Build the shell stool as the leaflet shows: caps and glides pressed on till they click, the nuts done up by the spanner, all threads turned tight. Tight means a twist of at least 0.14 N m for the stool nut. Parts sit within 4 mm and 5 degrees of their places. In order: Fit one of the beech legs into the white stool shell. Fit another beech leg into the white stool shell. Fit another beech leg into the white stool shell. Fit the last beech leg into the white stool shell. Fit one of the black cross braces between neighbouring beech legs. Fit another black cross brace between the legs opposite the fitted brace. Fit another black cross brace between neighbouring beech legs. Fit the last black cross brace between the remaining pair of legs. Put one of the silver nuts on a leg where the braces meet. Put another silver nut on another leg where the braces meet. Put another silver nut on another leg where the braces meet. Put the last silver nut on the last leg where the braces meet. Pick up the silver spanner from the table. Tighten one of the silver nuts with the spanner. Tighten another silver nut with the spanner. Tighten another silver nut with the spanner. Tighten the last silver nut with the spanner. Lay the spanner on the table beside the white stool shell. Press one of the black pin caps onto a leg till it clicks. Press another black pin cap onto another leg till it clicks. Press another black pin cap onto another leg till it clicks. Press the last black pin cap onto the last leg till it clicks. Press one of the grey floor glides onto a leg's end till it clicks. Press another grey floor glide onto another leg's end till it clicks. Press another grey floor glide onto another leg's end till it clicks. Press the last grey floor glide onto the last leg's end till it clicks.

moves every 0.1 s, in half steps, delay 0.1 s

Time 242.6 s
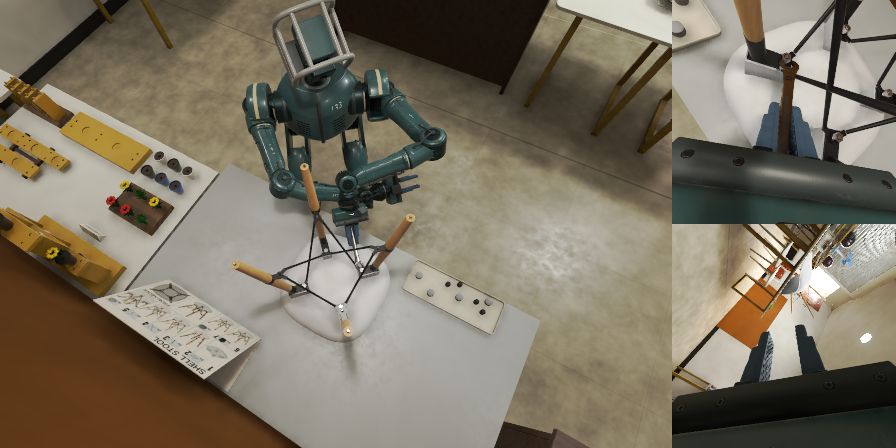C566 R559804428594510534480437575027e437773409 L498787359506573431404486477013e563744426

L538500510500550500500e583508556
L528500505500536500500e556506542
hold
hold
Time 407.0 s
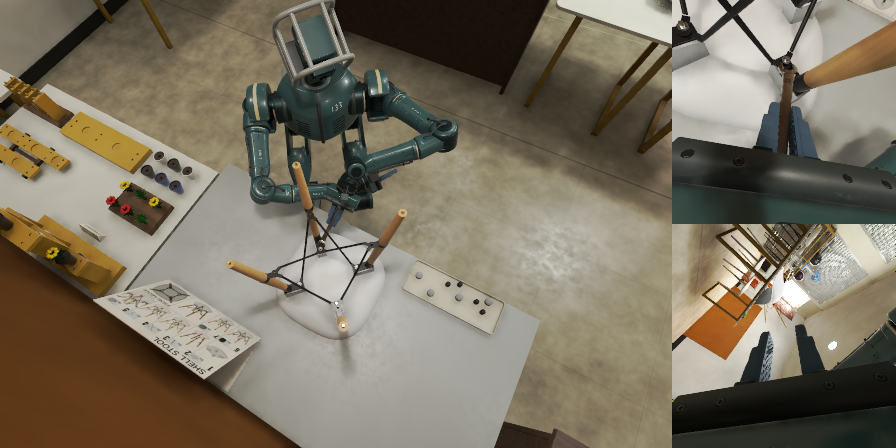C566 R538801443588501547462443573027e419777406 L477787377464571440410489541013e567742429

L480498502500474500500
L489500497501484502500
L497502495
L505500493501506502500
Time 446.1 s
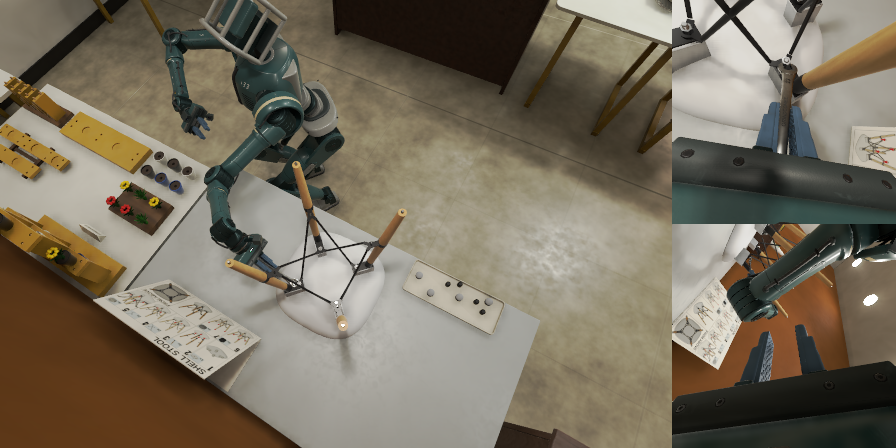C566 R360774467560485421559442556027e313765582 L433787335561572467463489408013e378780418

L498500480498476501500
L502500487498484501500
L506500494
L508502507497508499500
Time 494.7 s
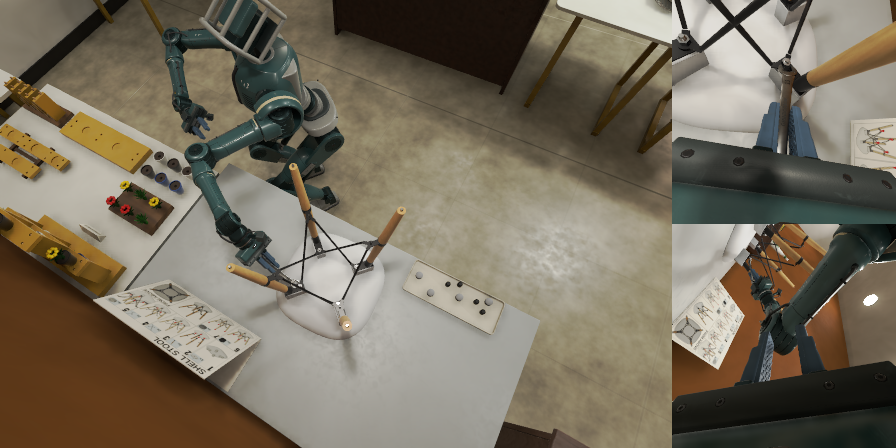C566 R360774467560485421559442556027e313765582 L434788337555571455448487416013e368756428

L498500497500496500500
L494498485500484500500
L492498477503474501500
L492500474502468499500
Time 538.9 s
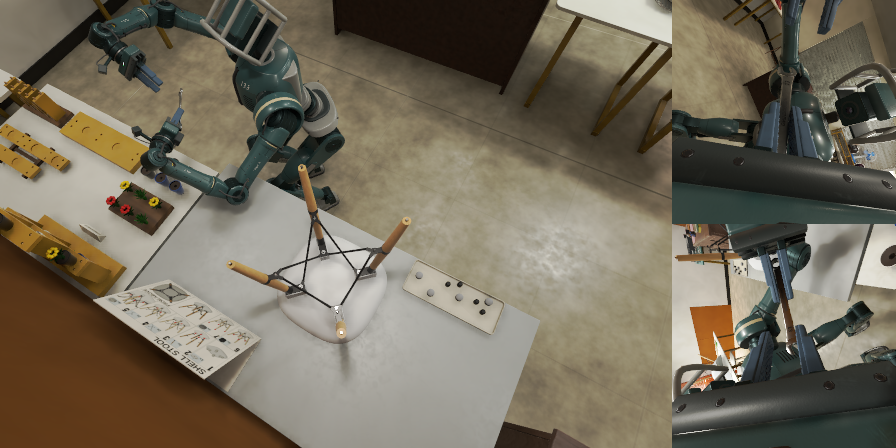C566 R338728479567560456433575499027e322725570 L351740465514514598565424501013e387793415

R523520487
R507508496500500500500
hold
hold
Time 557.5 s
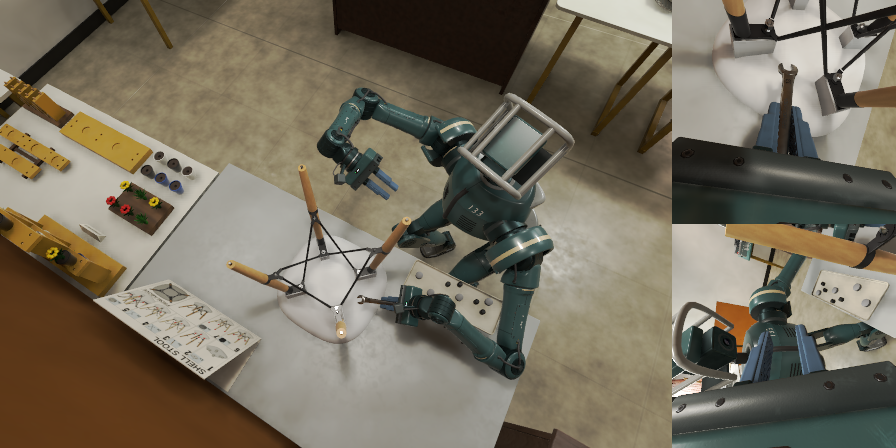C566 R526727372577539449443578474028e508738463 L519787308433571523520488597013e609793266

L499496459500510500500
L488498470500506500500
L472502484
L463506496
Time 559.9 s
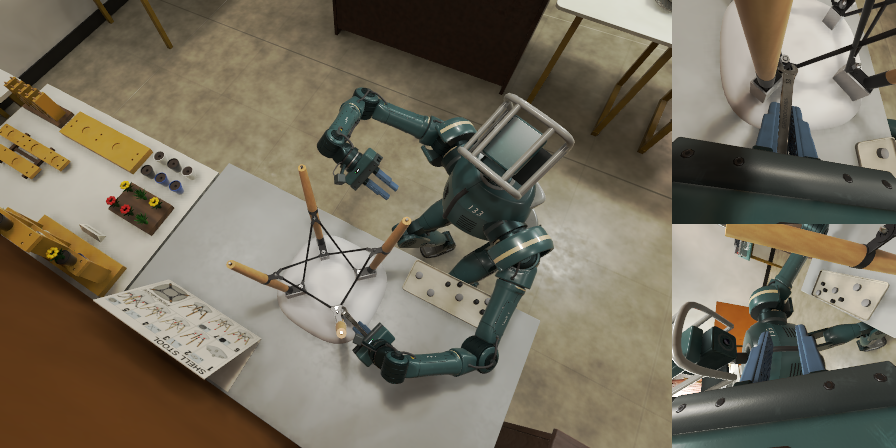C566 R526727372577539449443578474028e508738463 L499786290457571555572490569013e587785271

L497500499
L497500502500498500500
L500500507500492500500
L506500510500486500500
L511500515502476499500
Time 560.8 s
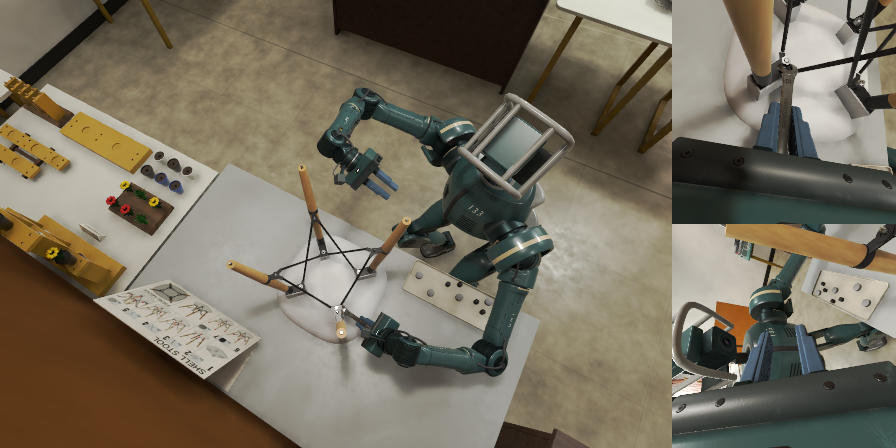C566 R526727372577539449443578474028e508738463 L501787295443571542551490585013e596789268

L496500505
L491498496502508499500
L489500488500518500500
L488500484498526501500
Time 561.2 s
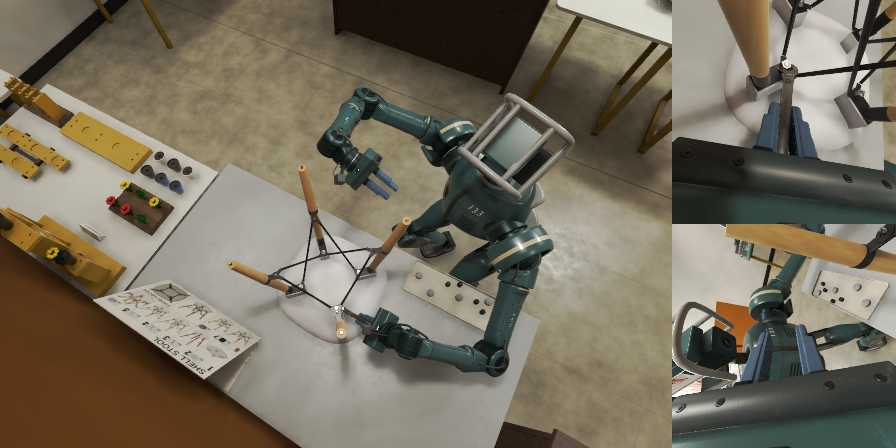C566 R526727372577539449443578474028e508738463 L500786295444571543551489585013e593789269

L485500478498532501500
L485498481497532499500
L487500482498528501500
L500500488
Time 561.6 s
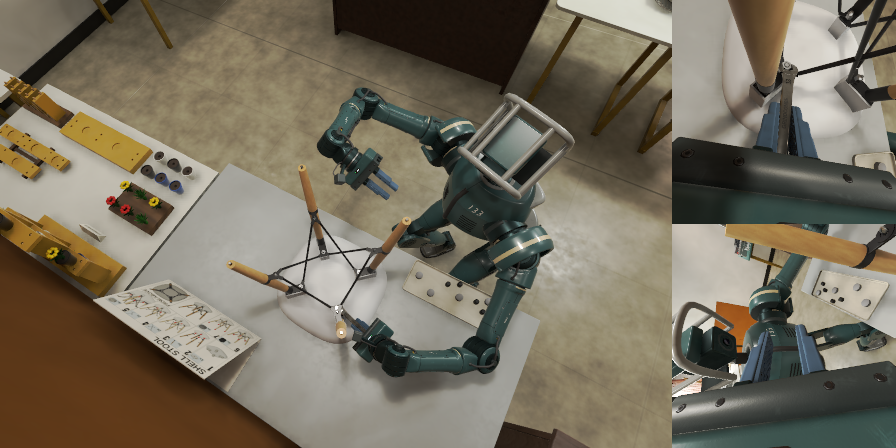C566 R526727372577539449443578474028e508738463 L497786292456571555570489571013e585784271

L512498493498498501500
L523498508498474501500
L528500525500450500500
L531500542501436502500
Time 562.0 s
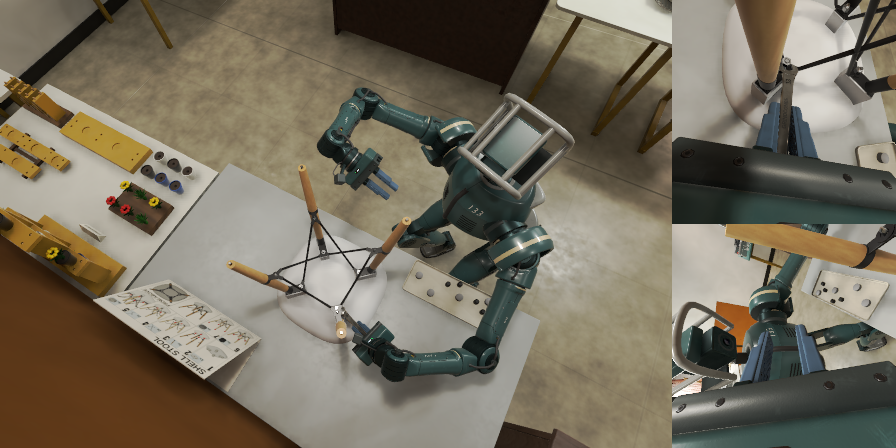C566 R526727372577539449443578474028e508738463 L500787292450571549563490577013e594787268

L524498551501430502500e550518490
L515500551503432501500e515516503
L504500544503442501500e488506507
L501502525503468501500e485502506
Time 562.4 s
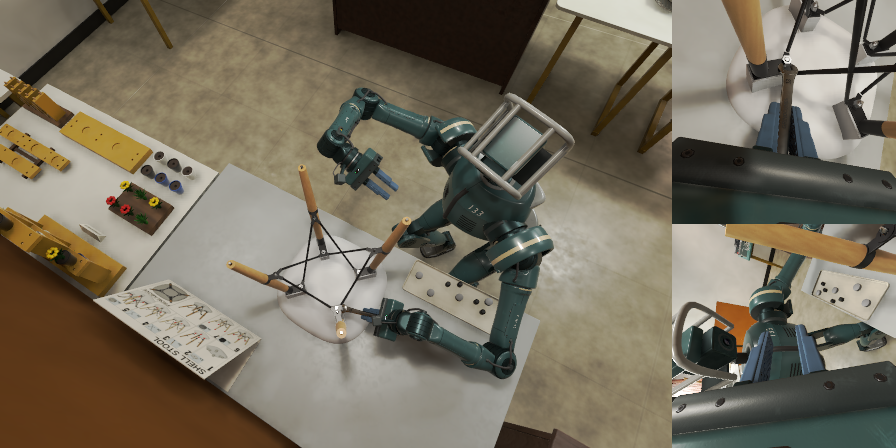C566 R526727372577539449443578474028e508738463 L505787302431570520518490598013e599790267

hold
L499500498
hold
hold
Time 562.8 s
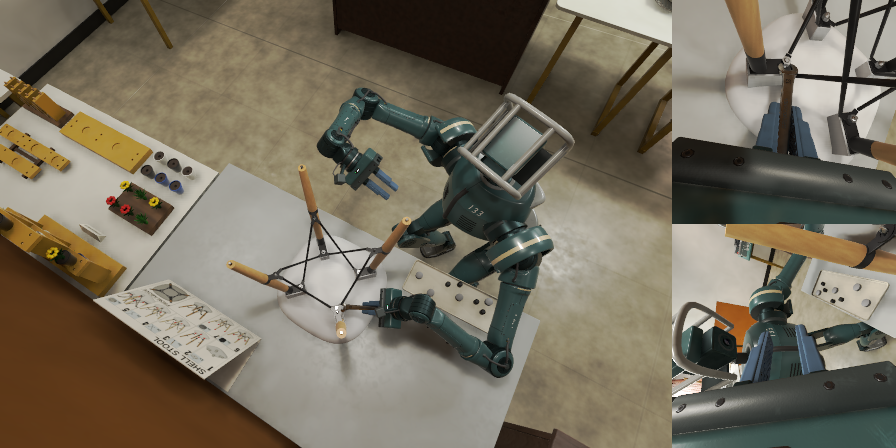C566 R526727372577539449443578474028e508738463 L505787304430570514509489599013e599791268

hold
L501500513499486498500
L499498526498472497500
L496496530499466498500
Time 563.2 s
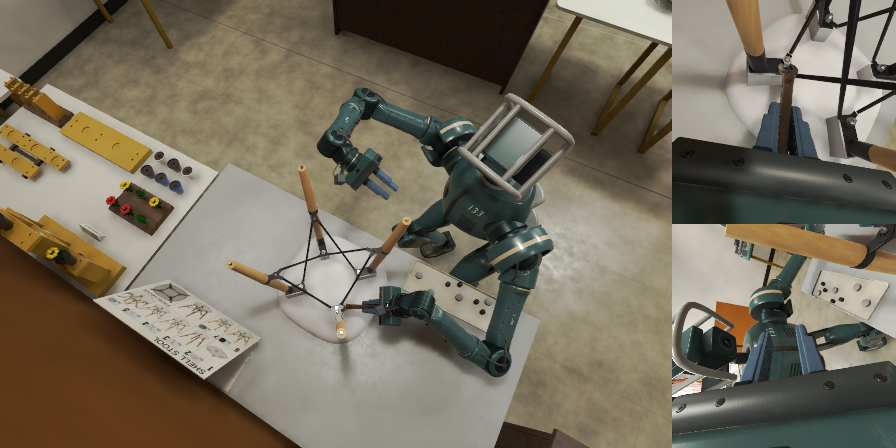C566 R526727372577539449443578474028e508738463 L505787307429571506498489599013e595791269

L494498526500464500500
L492500523501468502500
L491500517501474502500
L493500508500486500500
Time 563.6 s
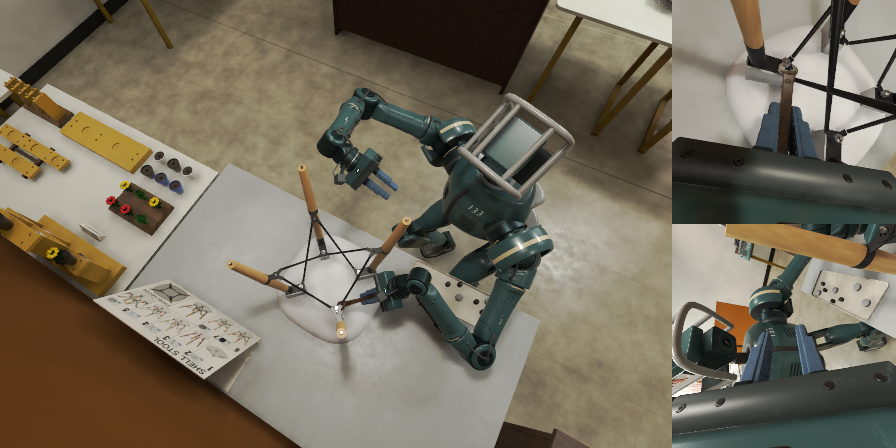C566 R526727372577539450443578474028e508738463 L503786312430570489474489596013e585791274

hold
hold
L496502493503508501500
L495502487502514499500
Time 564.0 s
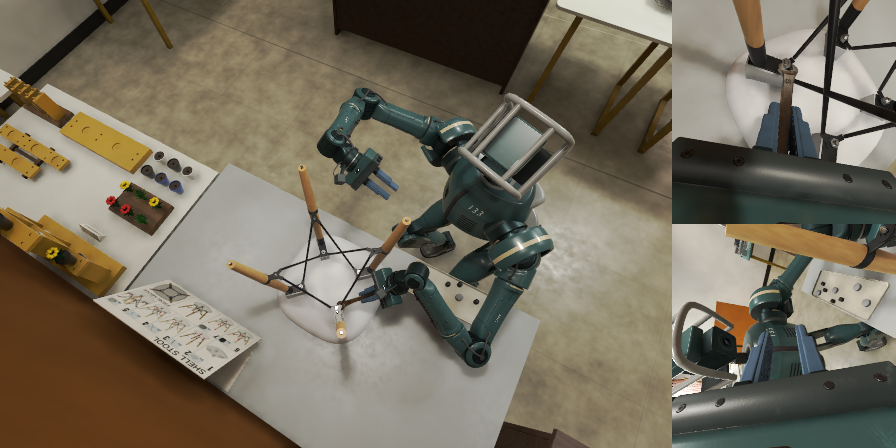C566 R526727372577539449443578474028e508738463 L503786312430570489474488596013e585791274

L496502481500520500500
L497502479500524500500
L499502470500534500500
L500502463500544500500
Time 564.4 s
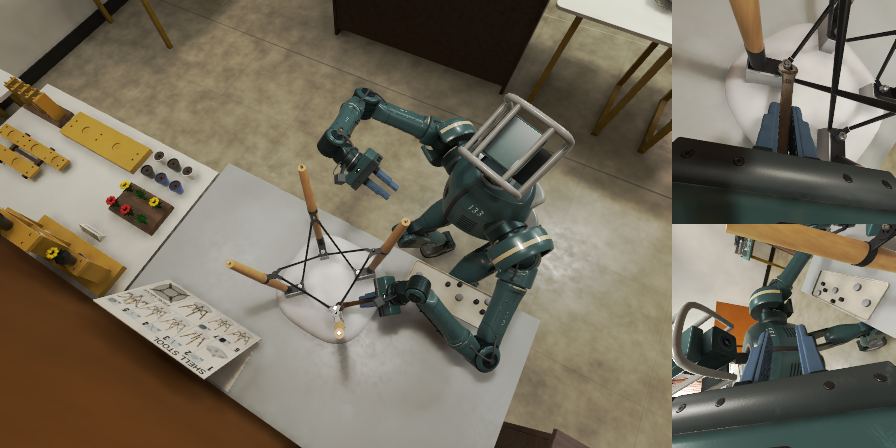C566 R526727372577539449443578474028e508738463 L503786307429570504494488599013e592790270

L497502463500548500500
L493502465497548499500
L491502464497550499500
L487502466498552501500
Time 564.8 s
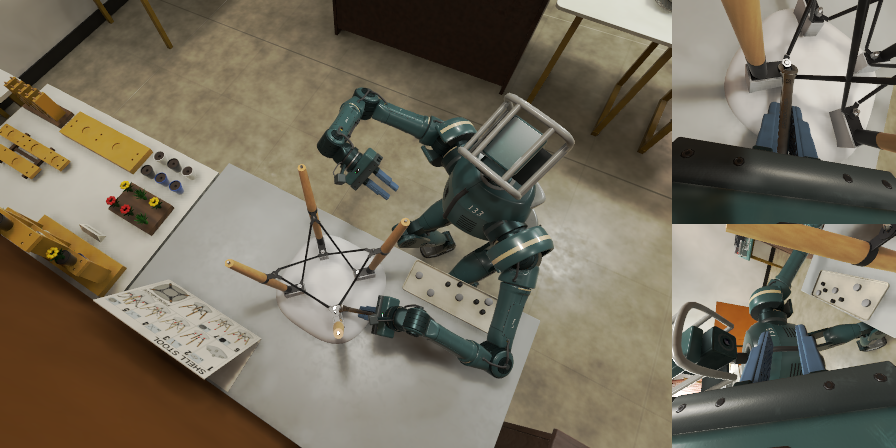C566 R526727372577539449443578474028e508738463 L502786299437571531532488594013e598789267

L485502470498550501500
L479500471498552501500
L479500475498550501500
L482502480498546501500
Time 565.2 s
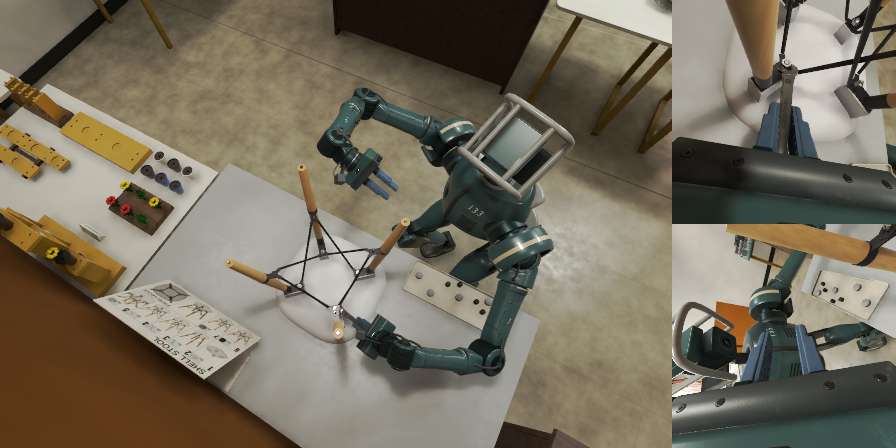C566 R526727372577539449443578474028e508738463 L498786292452571552565489575013e589785270

L496502489498528501500
L512502497500504500500
L525498511499476498500
L530496524499452498500
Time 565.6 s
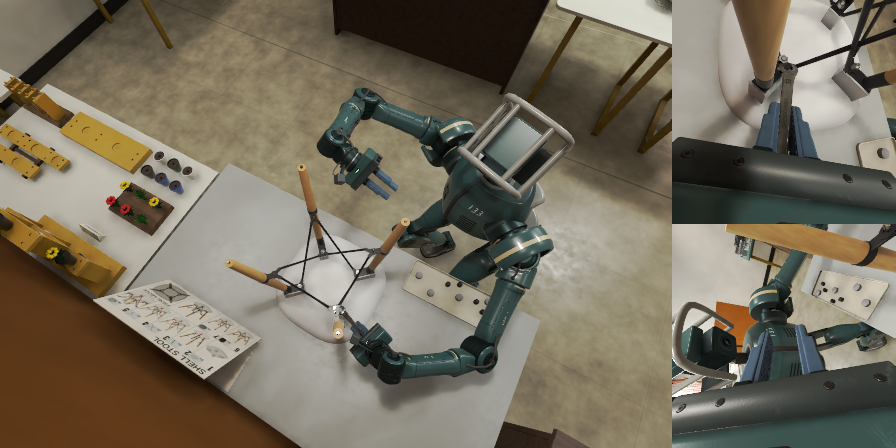C566 R526727372577539449443578474028e508738463 L499787291455571554568489572013e589785269

L531498538500436500500e574524480
L525500548501428502500e556518489
L514500552501430502500
L505500545500442500500
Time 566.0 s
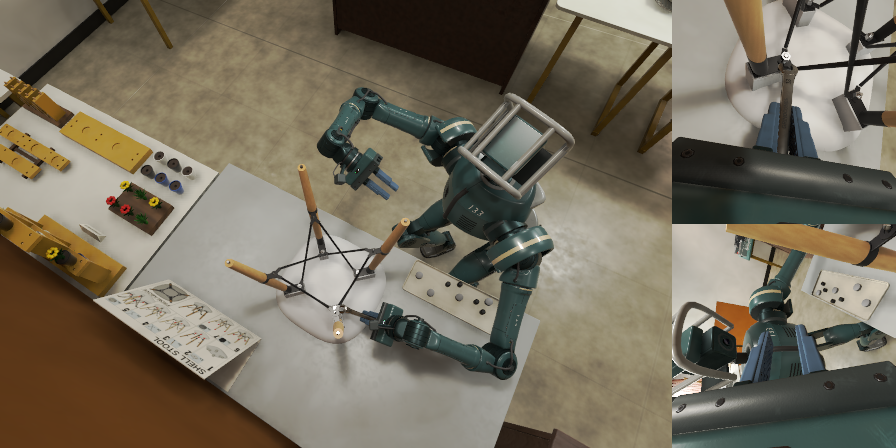C566 R526727372577539450443578474028e508737463 L505787301434571524524490596013e601788266

L500500523502468499500
L499500505503490501500
hold
L500500500500500500500
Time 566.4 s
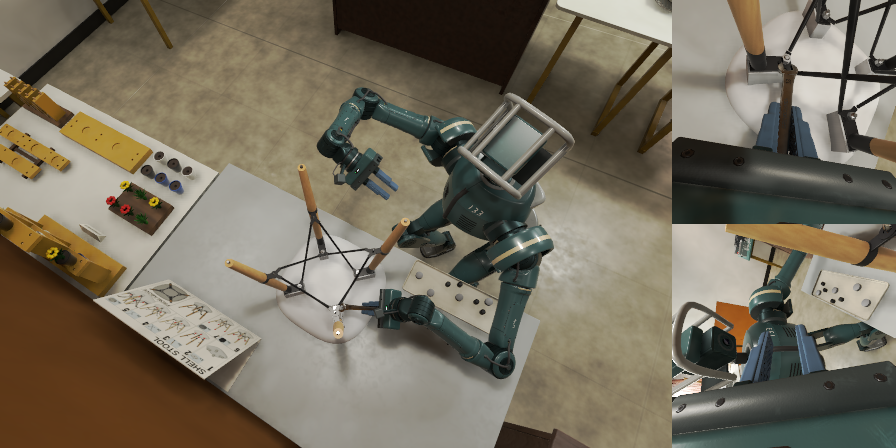C566 R526727372577539449443578474028e508737463 L504787304430570516510489599013e599789267

hold
L496500500
L492498502499498498500
L493498511497488499500
L495500519498478501500
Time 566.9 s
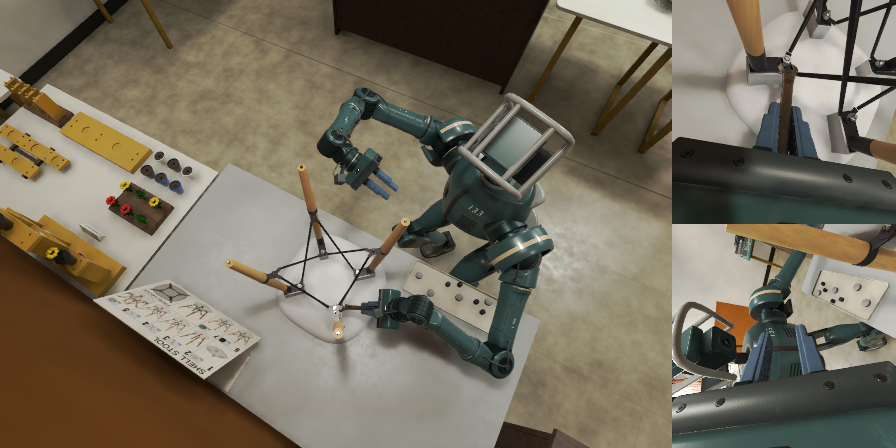C566 R526727372577539449443578474028e508737463 L503787304431571514508489599013e596789268

L496500521500474500500
L494500517500476500500
L497502511501486502500
hold
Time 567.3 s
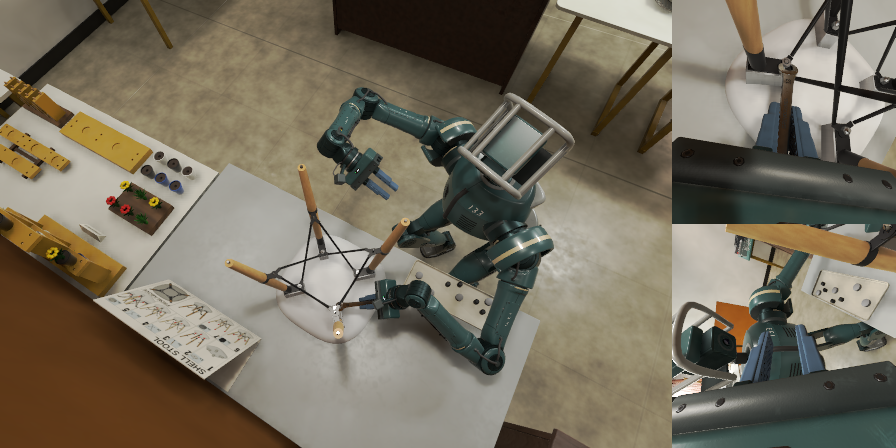C566 R526727372577539449443578474028e508737463 L502787308429570500490490599013e591789270

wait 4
L498500501
hold
hold
L499500503
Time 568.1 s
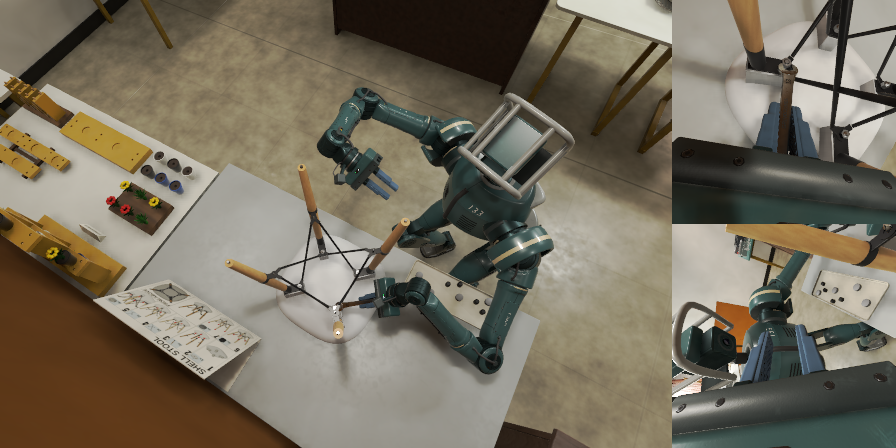C566 R526727372577539449443578474028e508737463 L502787308429570500489489599013e591790270

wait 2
L497500502500500500500
L493500500
L493496492502508499500
L495496484502520499500
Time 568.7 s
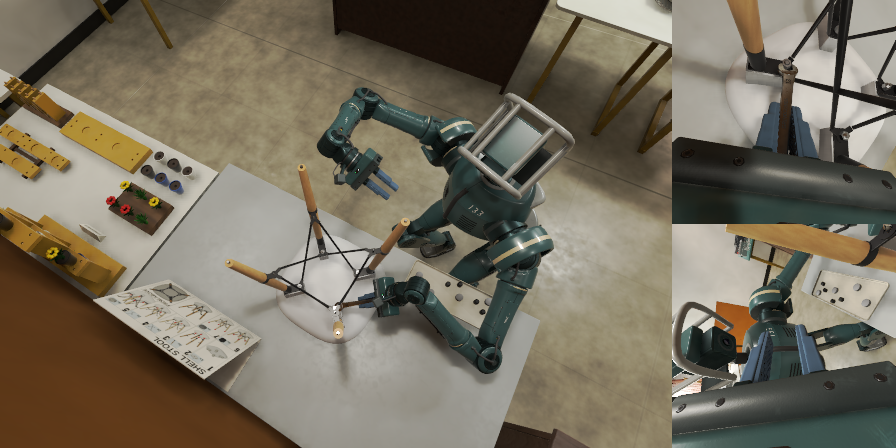C566 R526727372577539449443578474028e508737463 L501787308429571500489489599013e591789270

L498498476500532500500
L499500470500540500500
L498500469500544500500
L494500469498544501500
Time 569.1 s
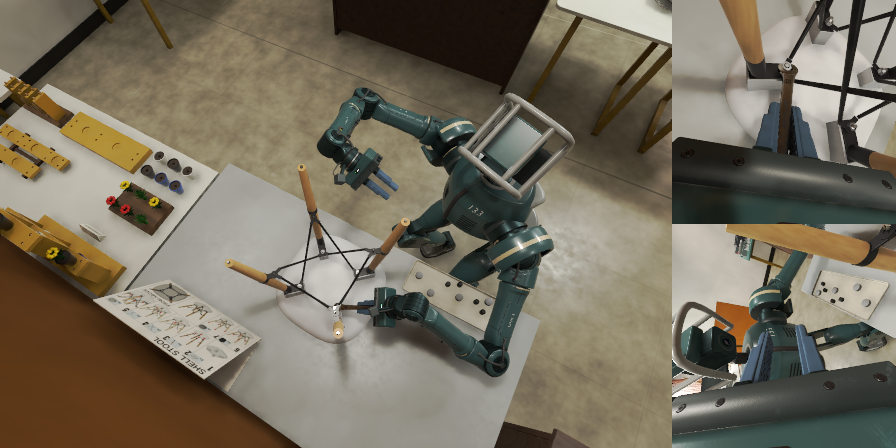C566 R526727372577539449443578474028e508737463 L501787303432571519516488598013e597788267

L491500468498546501500
L488500470498546501500
L484498472496544500500
L482498473496544500500
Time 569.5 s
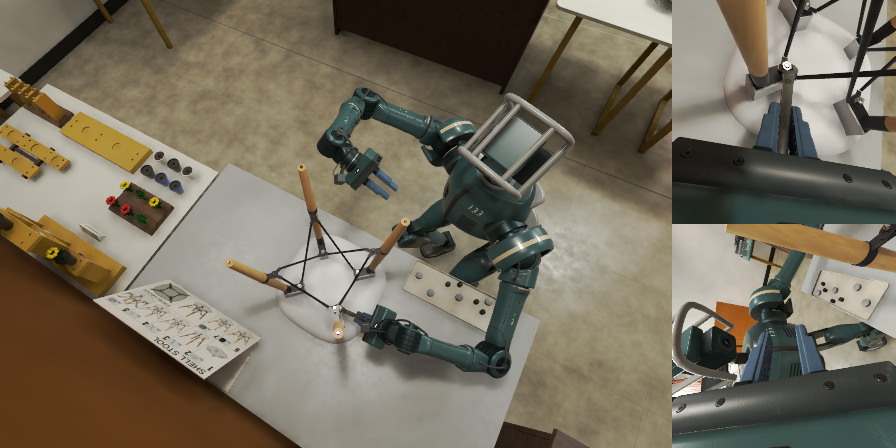C566 R526727372577539449443578474028e508737463 L499787296443571542549488586013e592786268

L481500474498544501500
L483502478499540503500
L496500486498522504500
L512500493498500501500
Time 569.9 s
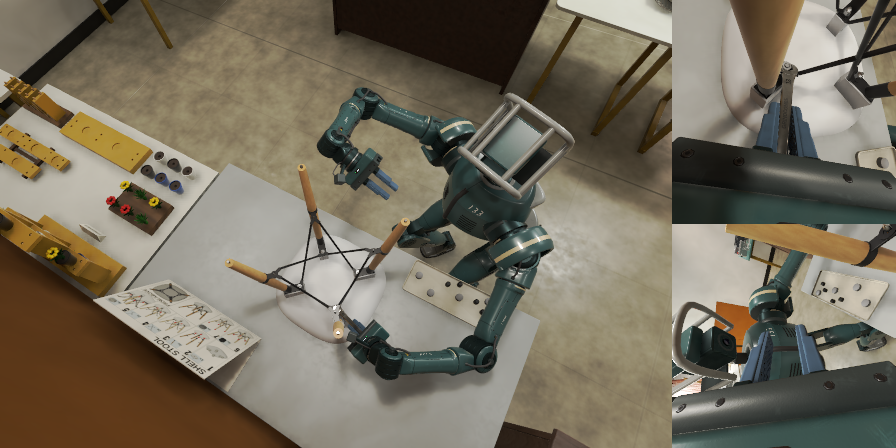C566 R526727372577539449443578474028e508737463 L495787291459571557574489567013e583782271

L526500506498474501500
L530498524500452500500
L530496540500436500500e571524480
L524498551501428502500e553518488
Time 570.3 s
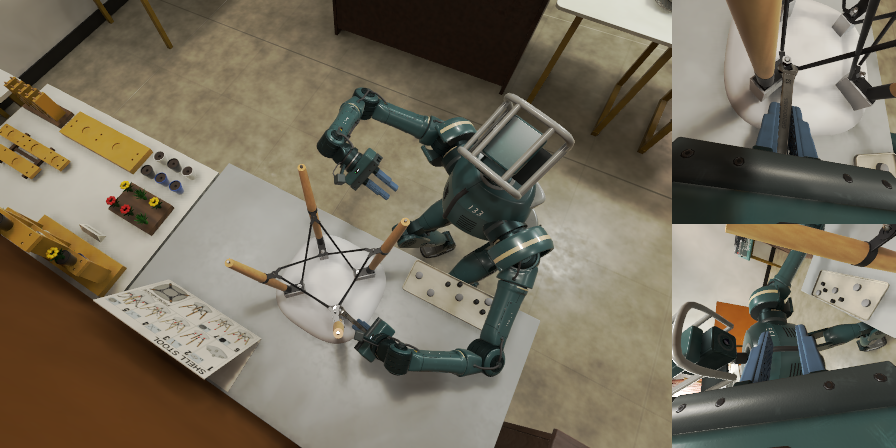C566 R526727372577539450443578474028e508737463 L501786295443572540549491587013e596786267

L515502551503432501500
L506502543503444501500
L501500525503468501500
hold
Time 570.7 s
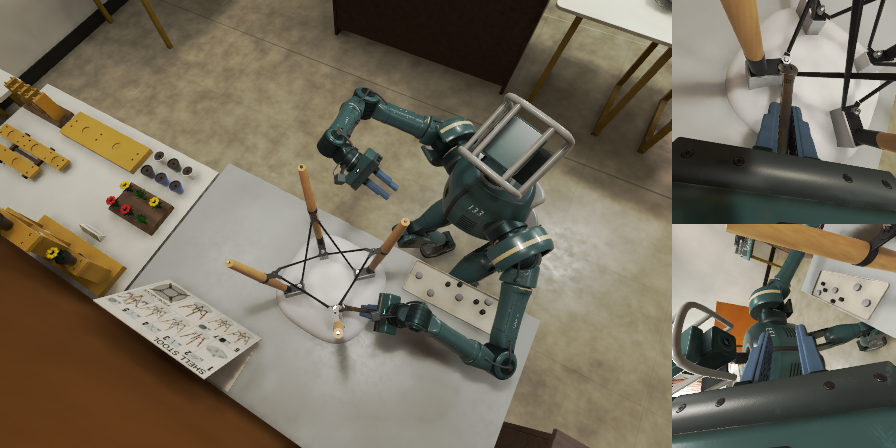C566 R526727372577539449443578474028e508737463 L503787304431571516513490599013e598787267

hold
hold
L500500512499486498500
L500502523499472498500
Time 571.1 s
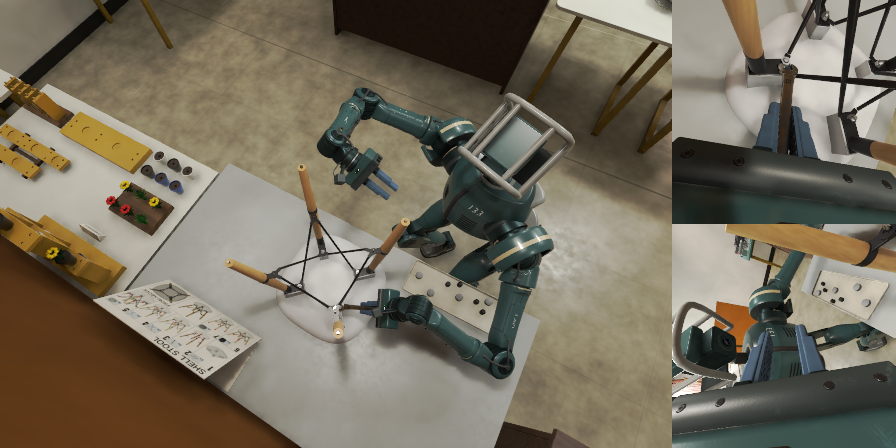C566 R526727372577539449443578474028e508737463 L503787304431571514509489599013e597788267

L496500530500466500500
L495500528500466500500
L492500523500470500500
L491500517501476502500
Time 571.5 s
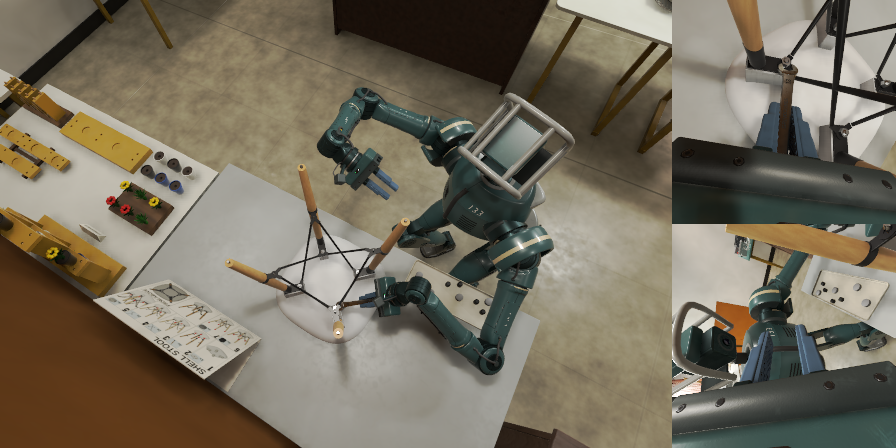C566 R526727372577539450443578474028e508737463 L502787310429571495483490598013e588788271

L492502509501484502500
L494502501
L495498491502508499500
L499496482502520499500
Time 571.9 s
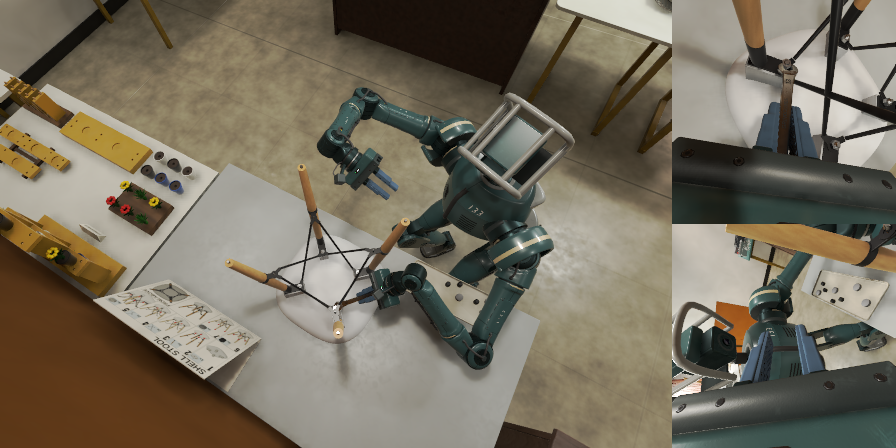C566 R526727372577539450443578474028e508737463 L501787311430570490476489596013e585788273

L503500473500536500500
L503500466500546500500
L501498462500550500500
L496498461497552499500
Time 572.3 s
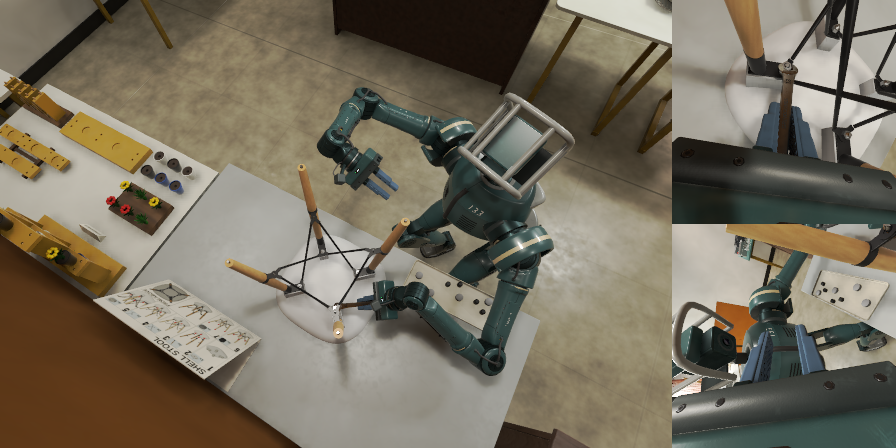C566 R526727372577539449443578474028e508737463 L501787305430571511504488599013e596787267

L492498463496554500500
L489500465497552502500
L486500467497550502500
L481500467497552502500
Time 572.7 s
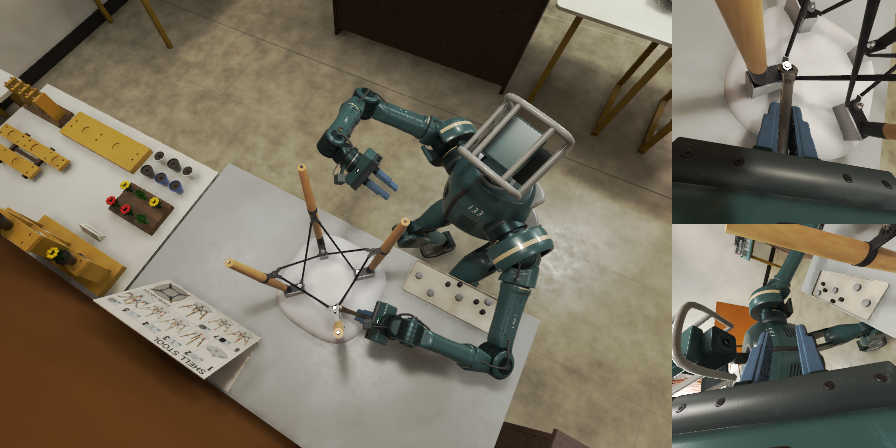C566 R526727372577539449443578474028e508737463 L499787297441571538544488589013e595785267

L478500469497552502500
L480502473497546502500
L494500481498526501500
L510500490498502501500
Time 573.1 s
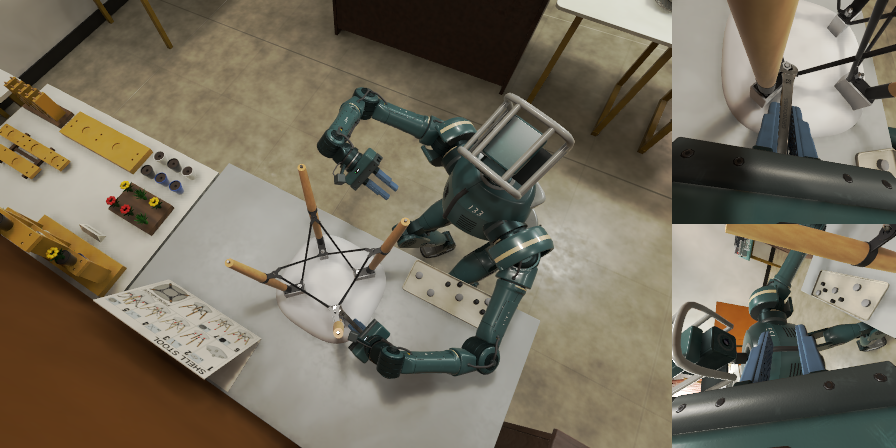C566 R526727372577539449443578474028e508737463 L495787291459572557574489567013e584781271

L524500505498474501500
L530500524500450500500
L533498541501436502500e573524479
L527498551501428502500
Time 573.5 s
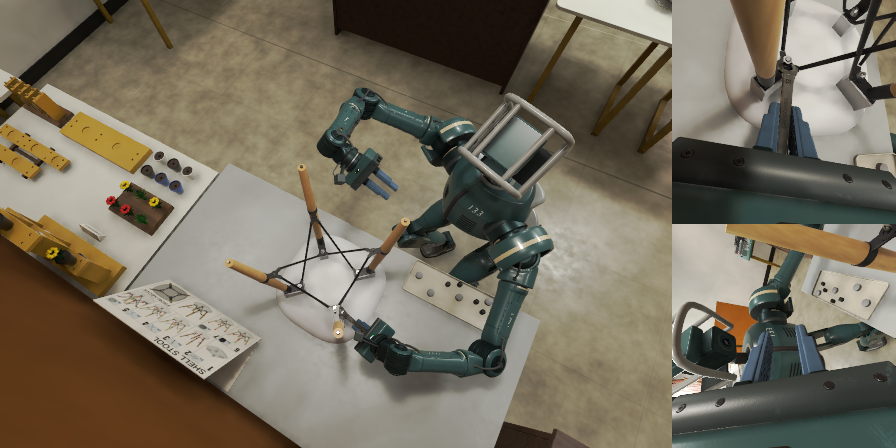C566 R526727372577539449443578474028e508738463 L500787294446572544554490583013e597785266

L515500551501432502500
L504502544503444501500
L499502526503468501500
L498498508502490499500
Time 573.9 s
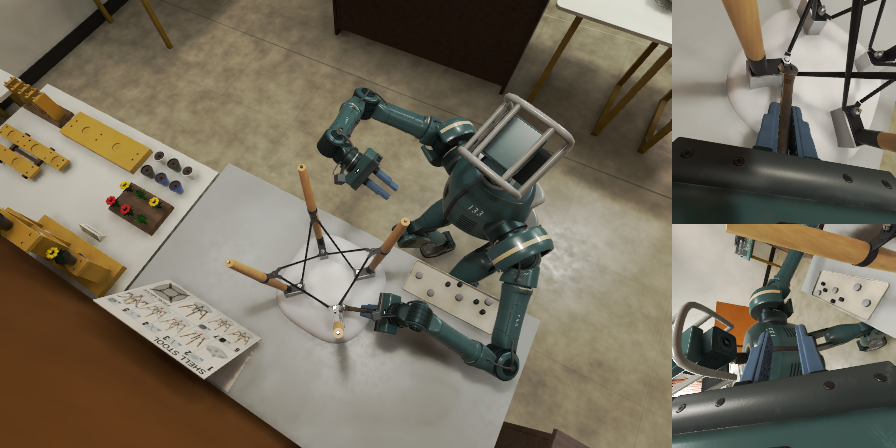C566 R526727372577539449443578474028e508738463 L503787304431570516512490599013e599786266

L500498500
hold
hold
hold
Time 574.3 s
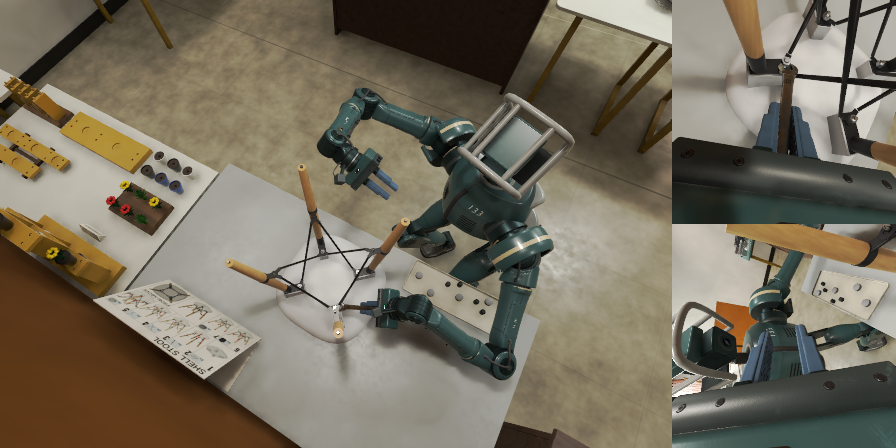C566 R526727372577539449443578474028e508738463 L503787304431571515510489599013e598786266

L501502513500486500500
L499502526500470500500
L496500530500464500500
L495500528500466500500
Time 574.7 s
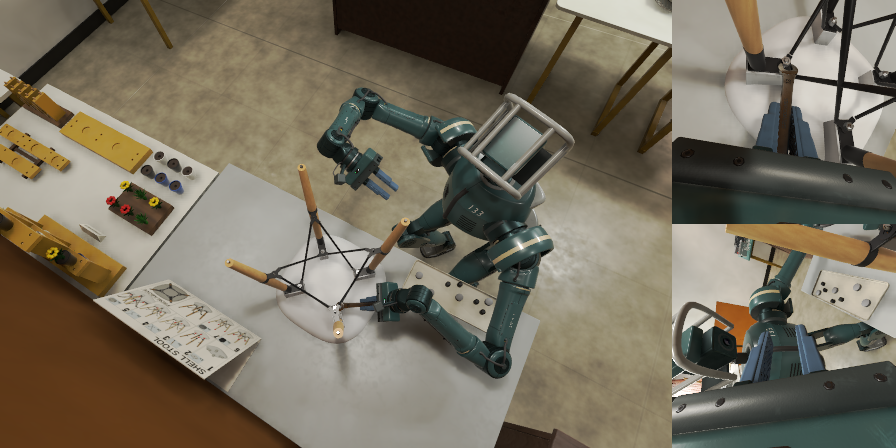C566 R526727372577539449443578474028e508738463 L503787308429570502492489599013e593787268

L492500523500470500500
L491500517500476500500
L492498507502486499500
L494498501502494499500
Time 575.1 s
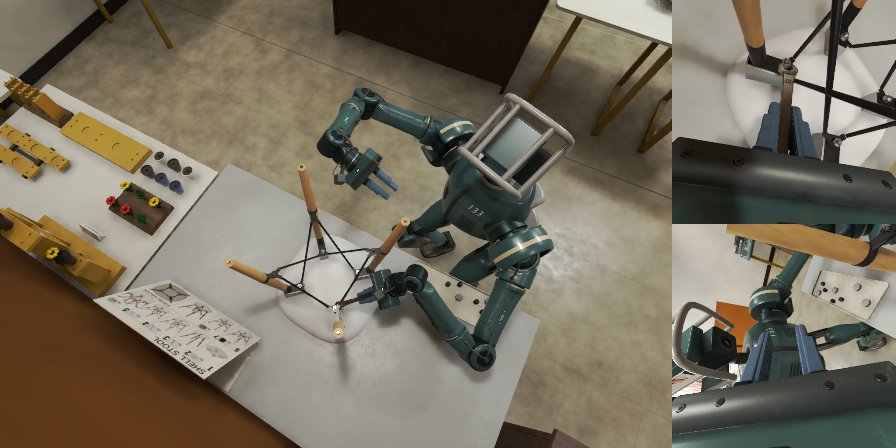C566 R526727372577539449443578474028e508738463 L501787312430570488473489596013e585787272

L496498493500506500500
L499498482500520500500
L502500471500536500500
L503500466500546500500
